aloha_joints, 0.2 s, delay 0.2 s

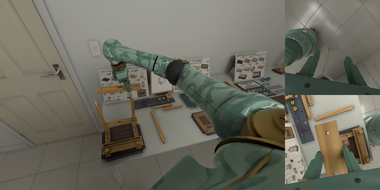R joints 80 28 -70 65 123 -144 25, 548 -270 378, -11 -23 -97, -91 42 0, 43. L joints 51 80 -49 118 122 -115 -6, 354 401 369, -1 0 -100, 98 18 -1, 54. Torso joints 470. Base. Head -35 42. Camera 98 -48 764, 61 -43 -67, -57 -82 0
[0.886, 1.393, -0.853, 2.060, 2.134, -2.001, -0.108, 0.49, 1.390, 0.482, -1.215, 1.141, 2.141, -2.508, 0.428, 0.39, 0.470, 0.000, 0.000, 0.000, -0.610, 0.733]

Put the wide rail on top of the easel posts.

[0.884, 1.394, -0.853, 2.059, 2.134, -1.998, -0.112, 0.49, 1.370, 0.405, -1.197, 1.086, 2.069, -2.488, 0.357, 0.30, 0.470, 0.000, 0.000, 0.000, -0.609, 0.733]
